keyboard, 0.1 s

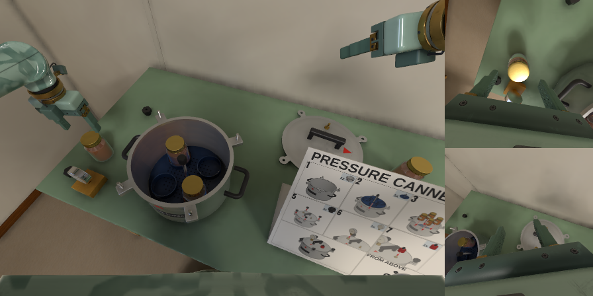R 272 227 382, -18 69 71, 97 0 24, 60. L -416 469 392, 0 100 0, 99 0 -10, 85. Base. Head 0 56. Camera 618, 0 83 56, 100 0 0

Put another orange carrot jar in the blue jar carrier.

L> f5
